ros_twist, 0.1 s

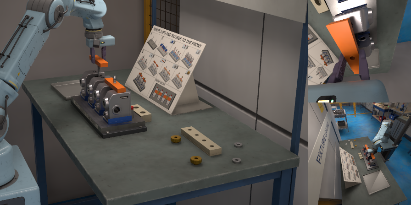R 531 424 202, 0 0 -100, -100 1 0, 30. Base. Camera -62 -1403 707, 40 86 -33, 91 -42 0

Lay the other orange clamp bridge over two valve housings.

twist: {linear: {x: 0.000, y: 0.004, z: -0.037}, angular: {x: 0.00, y: 0.00, z: 0.00}}
gripper: {position: 0.000}
cmd_vel: {linear: {x: 0.000, y: 0.000}, angular: {z: 0.00}}
